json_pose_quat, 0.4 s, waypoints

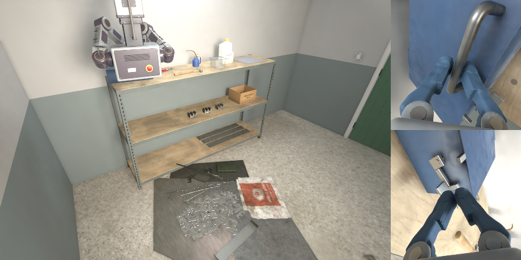R 384 -107 1328, 89 -1 -45, 45 -1 89, 0. L 476 57 1353, 70 -1 -71, -71 1 -70, 8. Base. Camera -1413 102 1770, 79 -29 -53, -35 -94 -1
{"right": {"position": [0.384, -0.107, 1.328], "rotation": [0.371, 0.608, 0.598, 0.368], "gripper": 0.000}, "left": {"position": [0.476, 0.057, 1.353], "rotation": [0.268, -0.650, 0.657, -0.271], "gripper": 0.008}, "base": [0.000, 0.000, 0.000]}

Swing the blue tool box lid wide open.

{"left": {"position": [0.483, 0.057, 1.377], "gripper": 0.009}}
